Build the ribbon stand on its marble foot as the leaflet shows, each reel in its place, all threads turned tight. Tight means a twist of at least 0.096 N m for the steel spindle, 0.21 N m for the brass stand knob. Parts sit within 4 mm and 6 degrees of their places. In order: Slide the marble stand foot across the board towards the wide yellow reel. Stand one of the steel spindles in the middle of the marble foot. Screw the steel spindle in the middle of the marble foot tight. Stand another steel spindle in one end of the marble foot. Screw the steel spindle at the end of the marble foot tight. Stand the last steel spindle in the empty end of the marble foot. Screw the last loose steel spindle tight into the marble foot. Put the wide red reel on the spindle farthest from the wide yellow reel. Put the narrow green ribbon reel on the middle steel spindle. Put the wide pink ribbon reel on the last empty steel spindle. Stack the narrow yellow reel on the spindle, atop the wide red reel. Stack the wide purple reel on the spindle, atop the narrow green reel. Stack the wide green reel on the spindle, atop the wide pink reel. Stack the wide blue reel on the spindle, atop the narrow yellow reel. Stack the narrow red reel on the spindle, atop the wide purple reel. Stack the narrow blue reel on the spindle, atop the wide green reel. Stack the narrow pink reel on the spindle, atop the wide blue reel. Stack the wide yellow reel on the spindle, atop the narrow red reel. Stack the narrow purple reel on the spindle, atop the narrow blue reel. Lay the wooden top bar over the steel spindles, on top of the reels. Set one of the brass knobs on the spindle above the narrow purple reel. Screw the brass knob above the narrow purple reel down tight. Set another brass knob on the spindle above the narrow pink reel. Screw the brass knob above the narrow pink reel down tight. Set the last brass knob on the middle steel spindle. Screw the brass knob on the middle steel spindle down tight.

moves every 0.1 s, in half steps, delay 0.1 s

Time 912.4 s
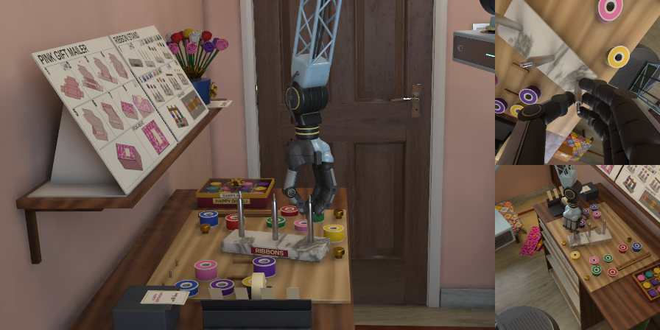C515 R534636662501600499597499526011t500483676i530511677m500518679r470511677e560457637

R501500503500588500500m500494498r500501500
R501500503500586500500t500504498i500501500
R501500503500586500500r500501500
R502500501500586500500m500493498
R502500501500586500500
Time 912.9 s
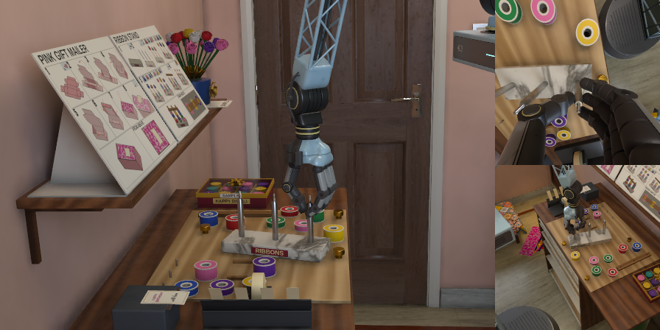C515 R534636662500600500585500447012t500483676i530513677m500518679r470512677e563461628

R502500501500586500500t500506498i500499500m500492497
R502500501501586498500r500499500
R502500501501586498500t500507498
R502500501500586500500
R502500501500586500500t500506498
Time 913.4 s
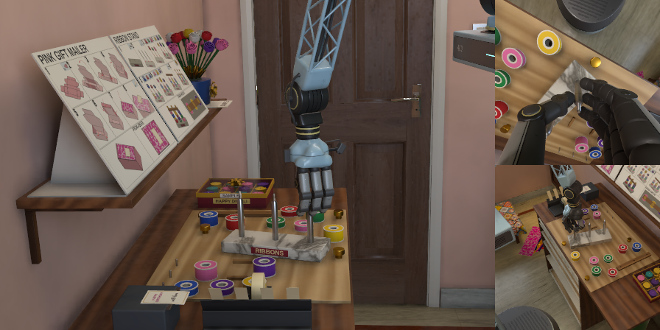C515 R534636662501600500522500402011t500483676i530512677m500518679r470512677e565463622

R502500501500584500500
R500500500500582500500t500504498m500493498
R500500500500582500500i500501500r500501500
R500500500500584500500t500503499
R500500500500584500500t500504499m500492497
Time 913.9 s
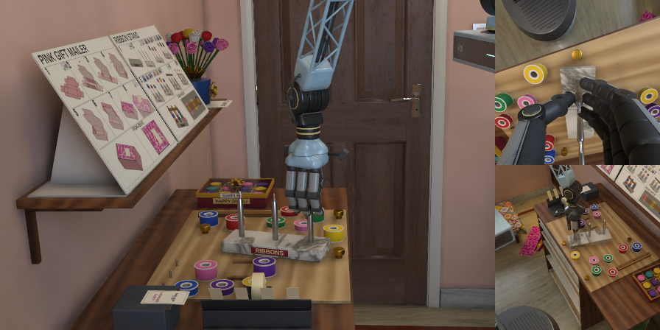C515 R534636662500600500447500415012t500483676i530512677m500518679r470512677e566465619

R500500500500582500500t500505498
R500500500500582500500i500499500e506508485
R500500500500582500500
R500500500500582500500r500499500
R500500500500584500500
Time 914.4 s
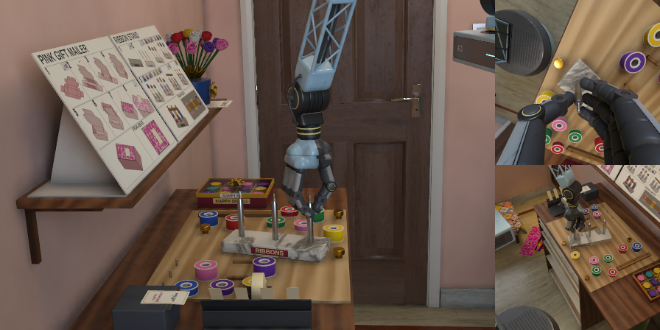C515 R534636662500600500403500475011t500483676i530512677m500518678r470512677e568466616

R500500500500584500500
R500500500500582500500
R500500500500580500500e508518477
R499500502500572500500
R500500500500560500500e507512483
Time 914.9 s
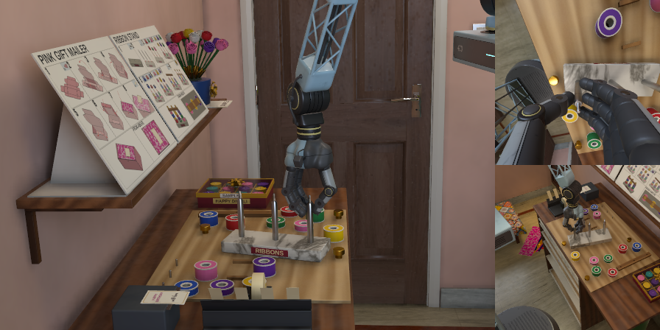C515 R534636662500600500413500549011t500483676i530512677m500518678r470512677e569468614

R499500502500536500500
hold
hold
Rt500505499m500494498
R502498501t500502499m500498499
